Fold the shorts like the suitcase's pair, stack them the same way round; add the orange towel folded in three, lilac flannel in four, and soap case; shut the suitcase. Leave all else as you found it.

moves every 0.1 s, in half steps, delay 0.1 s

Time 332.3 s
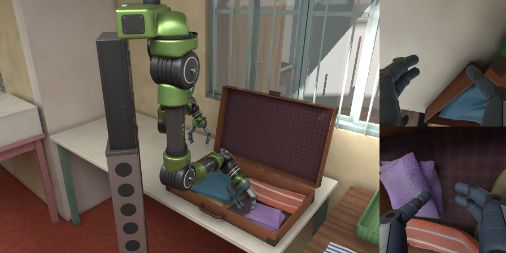C523 R560719542521596482427528562040t500471646i512528646m488528647e490649493 L513705678498598481595496469077t500548645i512453647m488454647e475649611

R490484503509500511500
R492478501507500509500
R492472499508500507500
R494464500508500507500
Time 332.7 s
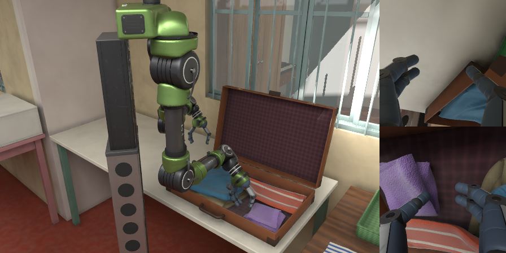C523 R559716543517598486426522563040t500471646i512528646m488528647e488649492 L513705678498598481595496469077t500548645i512453647m488454647e475649611

R494464498506500506500
R496472498504500504500
hold
hold
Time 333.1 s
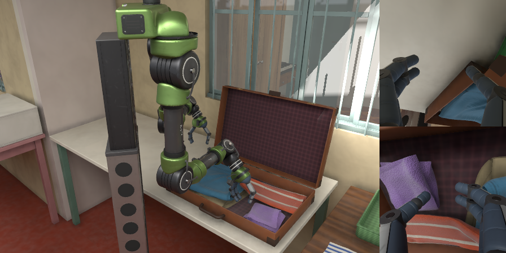C523 R558711543514598489425517564040t500471646i512528646m488528647e487649490 L513705678498598481595496469077t500548645i512453647m488454647e475649611

hold
R508490503502500502500 L502500502498500500500
R520478507506500504500 L507502509496500500500
R535462512510498507500 L515504517494498502500
R545452515512498507500 L521504521492498501500
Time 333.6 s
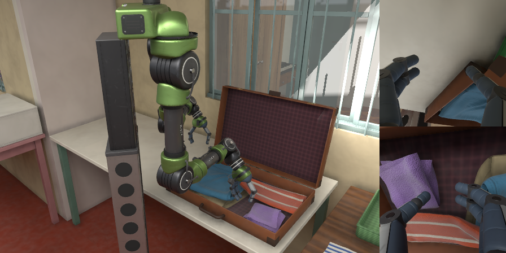C523 R560708544512599491425515564040t500471646i512528646m488528647e488649492 L513706679498598479595496469077t500548645i512453647m488454647e476648614

R553448514512496507500 L522506524490498503500
R557448512512496507500 L523506522488498503500
R560448508514496505500 L523508522488498503500
R562450506514496503500t500499500m500501500 L523506520488496501500
